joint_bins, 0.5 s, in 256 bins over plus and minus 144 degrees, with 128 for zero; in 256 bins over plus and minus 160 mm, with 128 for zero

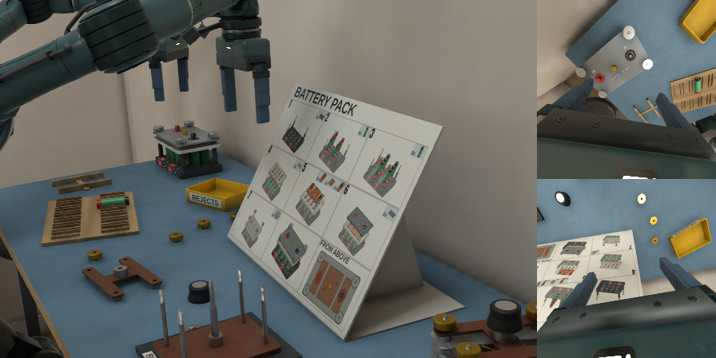R joints 120 47 -106 84 -71 98 -144, 502 -284 235, 0 0 -100, 0 100 0, 110. L joints 118 29 -117 71 -62 87 -13, 554 201 195, -1 0 -100, -75 -66 1, 110. Torso joints 292. Base. Camera -33 -1374 485, 44 85 -29, 88 -48 -5

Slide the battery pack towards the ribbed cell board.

128 128 128 128 128 128 128 255 128 126 122 126 131 124 175 255 128 128 128 128
